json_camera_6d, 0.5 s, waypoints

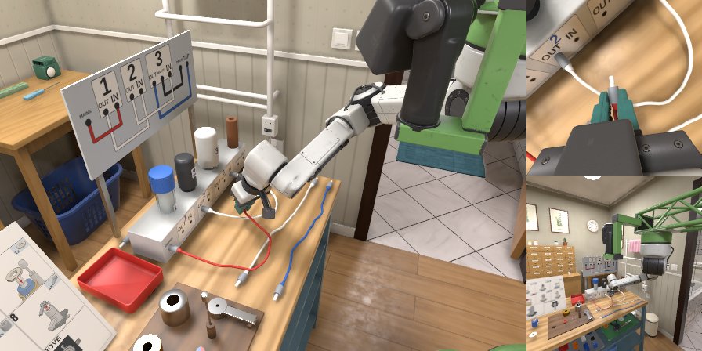R -55 84 1003, -27 51 82, 80 -36 49, 14. Base. Camera 712, 0 -81 -58
{"arm": {"position": [-0.055, 0.084, 1.003], "rotation": [-0.543, -0.780, 0.312, 0.796, -0.360, 0.486], "gripper": 0.014}, "base": [0.000, 0.000, 0.000]}

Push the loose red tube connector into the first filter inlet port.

{"arm": {"position": [-0.128, 0.116, 0.963], "rotation": [-0.809, -0.586, 0.051, 0.429, -0.527, 0.734], "gripper": 0.000}, "base": [0.000, 0.000, 0.000]}
